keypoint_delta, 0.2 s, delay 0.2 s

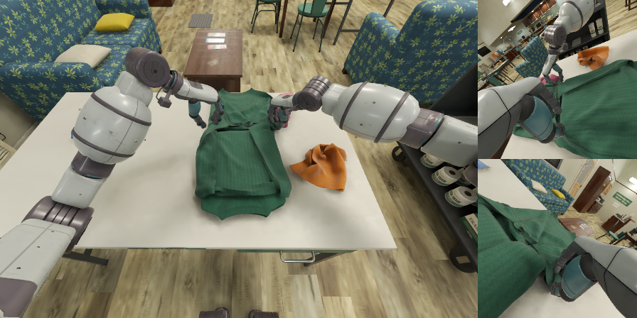R 166 592 609, -1 100 2, -46 -2 89, 22, tips 21 37 153, 30 79 154, 6 79 155. L -105 469 489, 3 100 2, -88 3 -47, 23, tips 21 -36 153, 30 -79 154, 6 -79 154. Base. Head 0 55. Camera 1422, 0 82 57, 100 0 0

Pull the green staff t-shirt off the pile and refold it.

R500503500t500500499i500500500 L454505431507500502507498503t500500500i500500500m500500500 E500499
